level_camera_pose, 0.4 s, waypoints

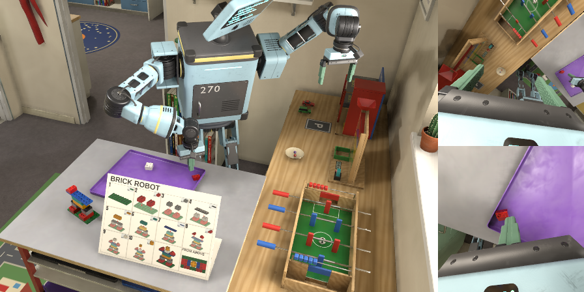R -96 1094 1340, -1 100 1, -92 0 -39, 0. L 464 663 1365, 0 100 0, -97 0 -24, 110. Base. Camera 1175, 1 59 81, 100 -3 0
R476773585499600501408500461000 L616666591500600500403500476110 B500500500

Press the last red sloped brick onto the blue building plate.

R482781587500600500406500465000
